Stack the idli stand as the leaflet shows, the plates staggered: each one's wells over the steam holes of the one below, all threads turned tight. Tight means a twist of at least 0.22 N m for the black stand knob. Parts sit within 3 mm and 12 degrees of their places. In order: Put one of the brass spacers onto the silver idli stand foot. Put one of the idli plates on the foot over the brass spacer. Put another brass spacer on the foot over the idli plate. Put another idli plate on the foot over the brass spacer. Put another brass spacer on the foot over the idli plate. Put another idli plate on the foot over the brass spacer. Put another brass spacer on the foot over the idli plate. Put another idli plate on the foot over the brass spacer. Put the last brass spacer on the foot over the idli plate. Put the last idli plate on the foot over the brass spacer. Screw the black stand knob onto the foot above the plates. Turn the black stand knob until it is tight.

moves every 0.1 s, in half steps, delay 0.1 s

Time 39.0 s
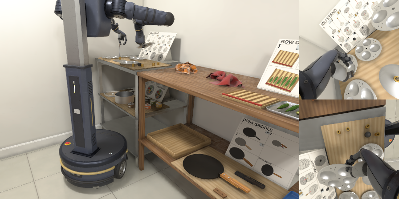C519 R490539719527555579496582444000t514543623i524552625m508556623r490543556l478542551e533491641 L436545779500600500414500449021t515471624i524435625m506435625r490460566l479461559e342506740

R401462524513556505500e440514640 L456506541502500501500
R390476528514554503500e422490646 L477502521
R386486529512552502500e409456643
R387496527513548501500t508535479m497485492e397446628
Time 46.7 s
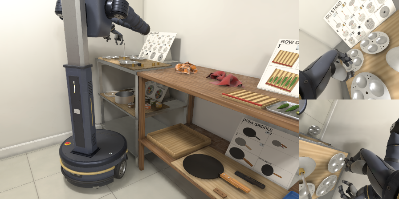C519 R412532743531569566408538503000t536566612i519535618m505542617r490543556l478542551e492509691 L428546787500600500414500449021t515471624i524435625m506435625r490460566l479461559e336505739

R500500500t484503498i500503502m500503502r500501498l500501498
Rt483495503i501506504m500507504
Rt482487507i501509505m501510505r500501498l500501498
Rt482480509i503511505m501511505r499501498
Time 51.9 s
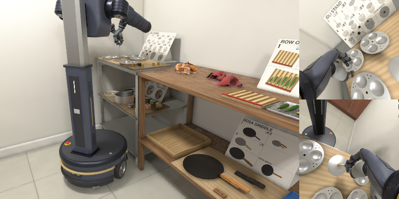C519 R437542743524597509410526466000t514544622i523551625m506551622r490542556l478542551e494504691 L428546787500600500414500449021t515471624i524435625m506435625r490460566l479461559e336505739

R504482501t501493501i500507500m500509502r500499504
R504472501t500487502i501512501m501511502r500499508l501498504
R504468501t500487502i501512501m501510501r500499507l501497507
R502464501i500510500m501507500
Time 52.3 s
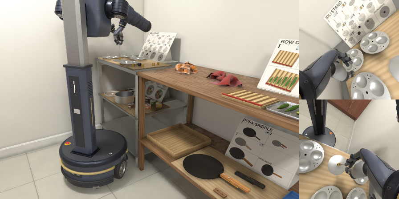C519 R437539744525597509410526466006t515538623i524557625m506559625r490541560l478541553e494503692 L428546787500600500414500449021t515471624i524435625m506435625r490460566l479461559e336505739

R502462501m500504500r500500502
R502476501i499502500m500501500r500500502l500500502
Ri499499500m500499500r500500501
Ri500498500
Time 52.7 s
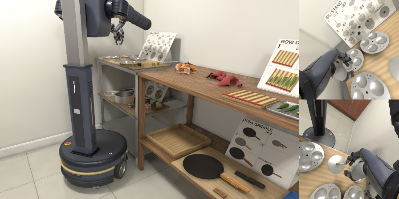C519 R438532744524597509410526466022t515529624i524567625m506566625r490540565l479539559e494499693 L428546787500600500414500449021t515471624i524435625m506435625r490460566l479461559e336505739

hold
R499498497t500499500i500500501m500501500 Lt500498500i500501500m500502500
R487496489502496494500i500501500 L486498503500498500500t500496499
R473492477505492487500 L469498507500496500500t500499500
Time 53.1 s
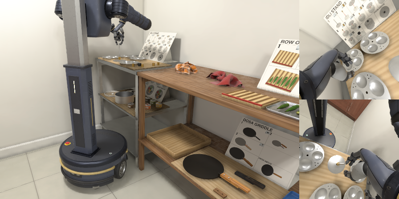C519 R438532744525597509410526466021t515529625i524565625m507565625r490540566l479539560e494499693 L428546787500600500414500449020t515470624i524435625m506436625r490460566l479461559e336505739

R452488462510486480500e483476517 L454498508500490500500t500495499i500501500m500502499
R437486452515482473500e478454524 L445498504500482500500t501488497i499505499m500505498r500500497l500500498
R428488449517480468500e464436531 L441498497500474500500t500501500i500499500m501500500r500499500l501500500
R425492450517478466500e445430537 L444500489500466500500i500500501m500498501r500500501l500500501
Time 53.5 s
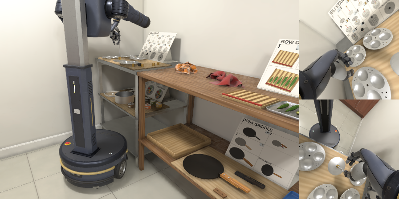C519 R429530737537591519419542460023t515528625i524566625m507566625r490540566l479539560e491494696 L419545789500600500418500442011t515464623i524437625m506439624r490460566l479461559e329505738

R426496452522476466500 L447500482500458500500l500500501
R429500457524476466500e415454532 L451502477500454500500
R440500466522482472500e422448526 L463500479500460500500
R457502473516486480500e441456514 L474500484500472500500
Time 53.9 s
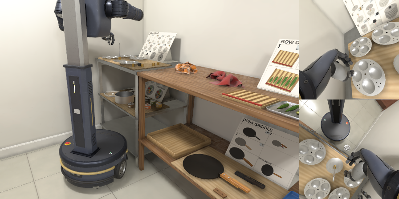C519 R413528727554573541441568456023t515528625i524566625m507566625r490540566l479539560e476481704 L407545785500600501440501420016t515469624i524437626m506437625r490460566l479461560e318506734

R478502485508492490500 L487502491497486501500
R493500495 L498500499497494501500
L504498501
hold
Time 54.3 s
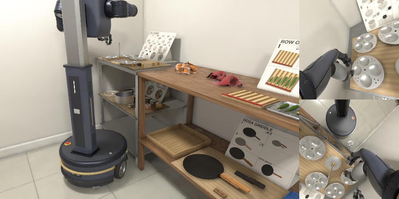C519 R407528724558564550451577458023t515528625i524566625m507566625r490540566l479539560e467475706 L403545783500600500451500413017t515469624i523437626m506437625r490460566l479461560e316507733

hold
hold
B498500500
R502500501 B492500500
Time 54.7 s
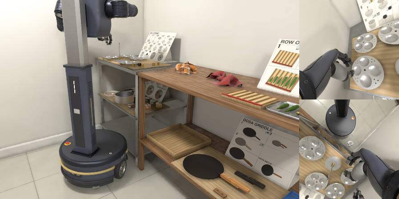C519 R407528724558565550451576458023t515528625i524566625m507566625r490540566l479539560e467475706 L403545783500600500451500413017t515469624i523437626m506437625r490460566l479461560e316507733

B481500500
B469500500
B459500500
B451500500
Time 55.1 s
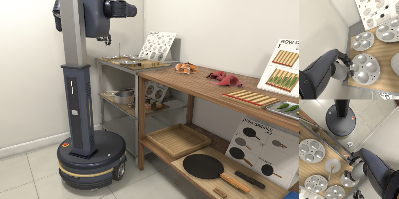C519 R405529718558565549451576458023t515528625i524566625m507566625r490540566l479539560e464475699 L401546777500600499451499413017t515469624i523437626m506437625r490460566l479461560e313507726

B444500500
B439500500
B437500500
B436500500
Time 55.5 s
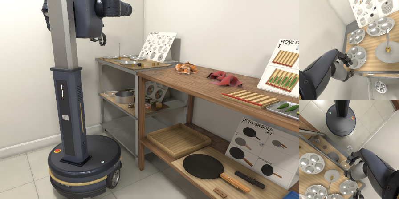C519 R397528694558565550451576458023t515528625i524566625m507566625r490540566l479539560e456475676 L393546753500600500451500413017t515469624i523437626m506437625r490460566l479461560e305507703

B437500500
B440500500
B446500500
B453500500
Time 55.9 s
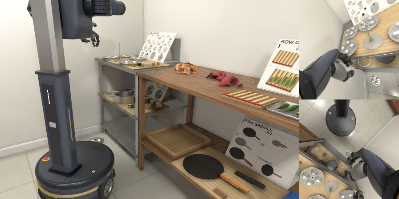C519 R387528667558565550451576458023t515528625i524566625m507566625r490540566l479539560e447475650 L383545726500600500451500413017t515469624i523437626m506437625r490460566l479461560e296507677

B461500500
B471500500
B483500501
hold
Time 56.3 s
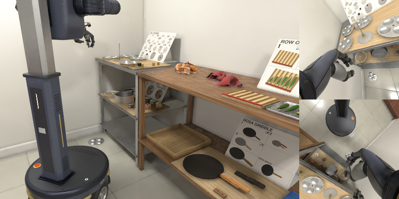C519 R381528650558564550451577458023t515528625i524566625m507566625r490540566l479539560e441475633 L377545709500600500451500413017t515469624i523437626m506437625r490460566l479461560e290507660

hold
hold
hold
hold
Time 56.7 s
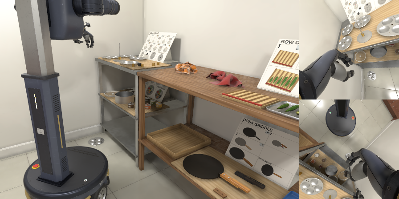C519 R381528650558565550451576458023t515528625i524566625m507566625r490540566l479539560e441475632 L377546709500600500452500413017t515469624i523437626m506437625r490460566l479461560e290507658

hold
hold
hold
hold
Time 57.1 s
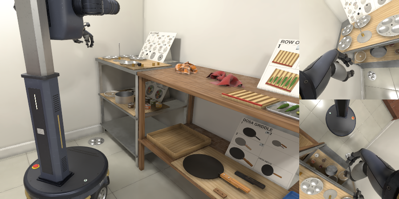C519 R381528650558565550451576458023t515528625i524566625m507566625r490540566l479539560e441475632 L377545708500600500452500413017t515469624i523437626m506437625r490460566l479461560e290507658

R501504498 L500502500
R499508497e500510500 L499508497e500510500
R500516500e500518500 L501516498e500518500
R499522502e500524500 L500524500e500524500
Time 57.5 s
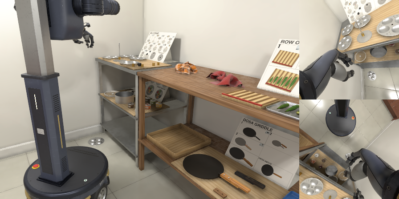C519 R381529650558565550451576458023t515528625i524566625m507566625r490540566l479539560e441476632 L377546709500600500451500413017t515469624i523437626m506437625r490460566l479461560e290508658

R502528501e500528500 L499528502e500530500
R501534498e500534500 L500534500e500536500
R500540500e500538500 L501540498e500538500
R500546500e500542500 L501546498e500540500
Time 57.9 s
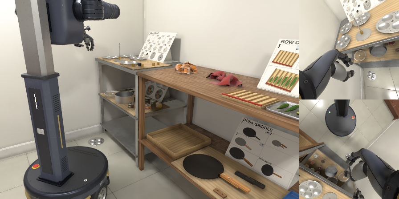C519 R381536650558565550451576458023t515528625i524566625m507566625r490540566l479539560e441482632 L377553709500600500452500413017t515469624i523437626m506437625r490460566l479461560e290515658

R500550500e500546500 L500550500e501546498
R500546500e500546500 L499548502e501544498
R500540500e500540500 L500540500e500540500
R500536500e500538500 L500536500e500538500
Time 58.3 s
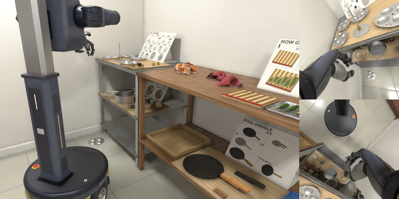C519 R381546650558565550451576458023t515528625i524566625m507566625r490540566l479539560e441492632 L377564709500600500452500413017t515469624i523437626m506437625r490460566l479461560e290524658

R501538498e500538500 L500536500e500538500
R501536498e500536500 L500536500e500538500
R500538500e500538500 L500538500e500538500
R500536500e500538500 L500538500e500538500
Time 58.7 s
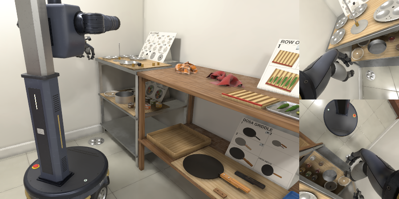C519 R381555650558565550451576458023t515528625i524566625m507566625r490540566l479539560e441501632 L377572709500600500452500413017t515469624i523437626m506437625r490460566l479461560e290533658

R500540500e500540500 L501540498e500538500
R500538500e500538500 L501538498e500538500
R500538500e500538500 L500536500e500538500
R500536500e500538500 L500536500e500538500
